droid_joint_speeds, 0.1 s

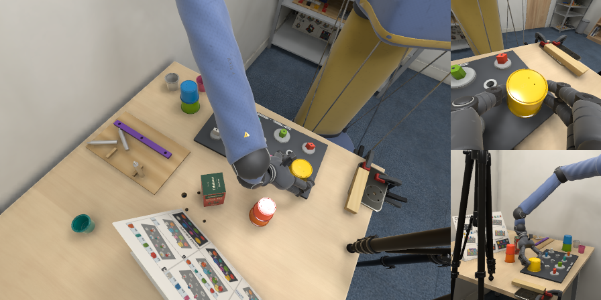R joints 75 69 -117 99 -49 42 88, 479 -384 53, -35 72 -60, 88 47 4, 67, tips 0 -45 176, 15 44 178, -15 44 178. Torso joints 773. Base. Camera 831 -668 783, -49 4 -87, -4 100 7

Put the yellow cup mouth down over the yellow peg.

[0.00, 0.00, 0.00, 0.00, 0.00, 0.00, 0.00, 0.57, 0.000, -0.050, 0.000, 0.000, 0.040, 0.000, 0.000, 0.040, 0.000, 0.000, 0.000, 0.000, 0.00]
